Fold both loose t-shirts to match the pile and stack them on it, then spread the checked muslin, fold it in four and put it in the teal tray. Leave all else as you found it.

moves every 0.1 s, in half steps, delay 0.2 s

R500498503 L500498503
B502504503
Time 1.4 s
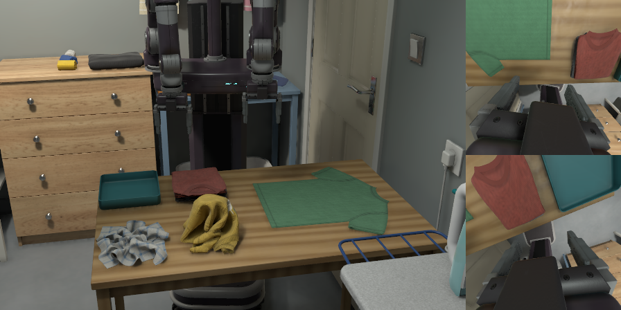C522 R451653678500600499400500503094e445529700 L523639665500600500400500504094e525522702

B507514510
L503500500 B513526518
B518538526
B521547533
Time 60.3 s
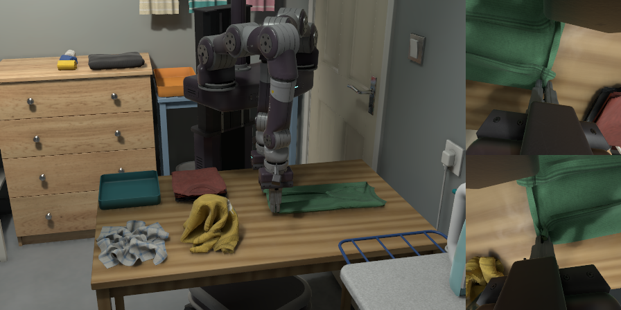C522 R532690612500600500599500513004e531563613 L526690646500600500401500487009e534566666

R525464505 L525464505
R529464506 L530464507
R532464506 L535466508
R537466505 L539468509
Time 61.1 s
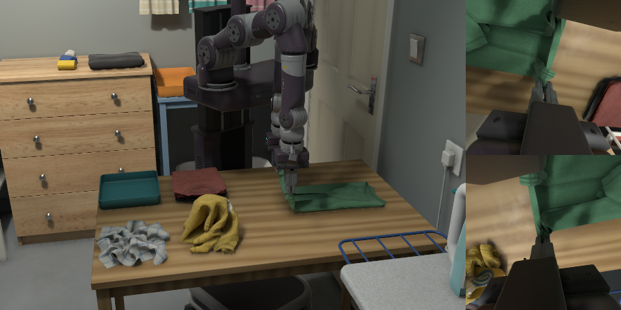C522 R544675613500600500599500513004e536549623 L539675648500600500401500487009e544552669

R556478508 L556478511
R558482509 L559482510
R558486509 L559486510
R556490511 L559490510
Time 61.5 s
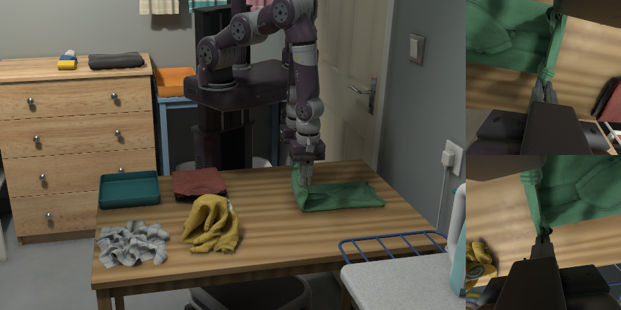C522 R556670615500600500599500513004e540546629 L551670649499600500401499487009e553546670

R555490509 L556492511
R549494507 L549494510
R539496507 L540496508
R530498504498500499500 L529498506
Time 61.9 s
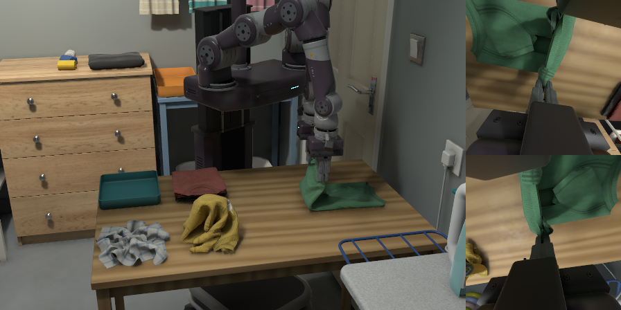C522 R569667616500600500599500513004e545547634 L564668651499600500401499487009e563544671

R520498504 L519500505
R509498502 L510500503500500500500
R502498501
hold
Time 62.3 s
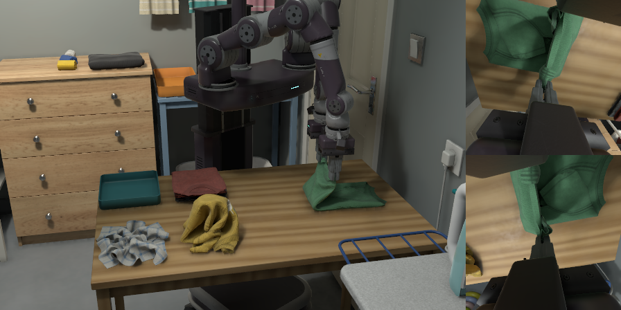C522 R576667618500600500599500513004e548549636 L571667652500600500401500487009e569543672

hold
hold
hold
hold
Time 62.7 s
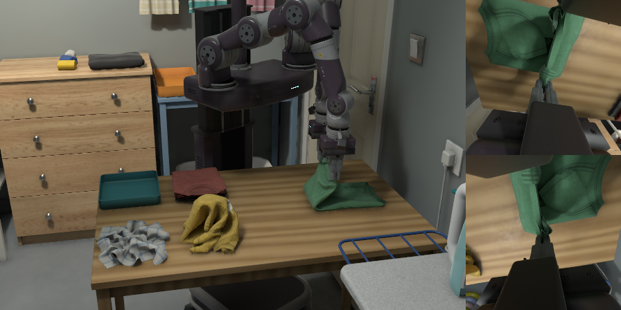C522 R577667617501600500599499513004e548549636 L572667652499600500401499487009e569543672

L496498502
hold
hold
hold
R507498501 L509496502
